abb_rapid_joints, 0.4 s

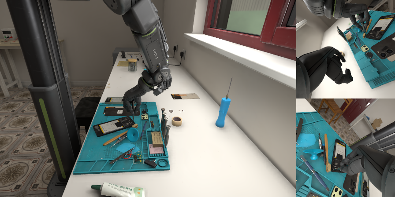R joints 59 35 -122 77 106 -60 -148, 304 -223 825, 1 11 -99, -100 0 -1, 1, tips 13 30 105, 19 40 105, 5 47 106, -8 35 52, -18 33 47. L joints 66 0 -135 58 156 -12 -76, 434 -70 845, -6 0 -100, -13 99 1, 14, tips 14 -21 91, 14 -59 92, 5 -37 63, -8 -33 55, -18 -33 50. Torso joints 927. Base. Camera 324 -808 1180, 6 89 -45, 100 -6 2
T_ROB_R: MoveAbsJ [59.3,35.5,-122.0,77.5,106.4,-60.2,-148.0], vmax, fine, tool0;
T_ROB_R: g_MoveTo 0.8;
T_ROB_R: Set_thumb [12.9,29.9,104.7];
T_ROB_R: Set_index [19.1,39.7,104.8];
T_ROB_R: Set_middle [5.0,46.9,106.1];
T_ROB_R: Set_ring [-8.3,34.7,51.6];
T_ROB_R: Set_little [-18.3,33.3,46.6];
T_ROB_L: MoveAbsJ [66.3,0.4,-134.9,58.2,156.4,-12.4,-76.3], vmax, fine, tool0;
T_ROB_L: g_MoveTo 14.4;
T_ROB_L: Set_thumb [14.0,-20.6,90.6];
T_ROB_L: Set_index [14.2,-58.5,91.8];
T_ROB_L: Set_middle [5.4,-36.7,62.5];
T_ROB_L: Set_ring [-8.0,-33.4,55.4];
T_ROB_L: Set_little [-18.1,-32.8,49.7];
Set_torso [927.0];
Set_base [0.0,0.0,0.0];

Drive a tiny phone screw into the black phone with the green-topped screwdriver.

T_ROB_R: MoveAbsJ [59.7,36.0,-122.0,78.5,106.1,-60.3,-147.5], vmax, fine, tool0;
T_ROB_R: g_MoveTo 0.0;
T_ROB_R: Set_thumb [11.7,34.1,103.5];
T_ROB_R: Set_index [18.9,39.1,104.7];
T_ROB_R: Set_middle [5.6,44.2,104.9];
T_ROB_R: Set_ring [-8.3,34.8,51.6];
T_ROB_R: Set_little [-18.1,33.3,46.5];
T_ROB_L: MoveAbsJ [66.3,0.4,-134.8,58.1,156.4,-12.5,-76.3], vmax, fine, tool0;
T_ROB_L: g_MoveTo 14.2;
T_ROB_L: Set_thumb [14.0,-20.4,90.6];
T_ROB_L: Set_index [13.6,-57.9,92.0];
T_ROB_L: Set_middle [5.4,-36.7,62.6];
T_ROB_L: Set_ring [-8.1,-33.5,54.9];
T_ROB_L: Set_little [-17.8,-32.3,49.9];
Set_base [0.0,-0.1,0.0];
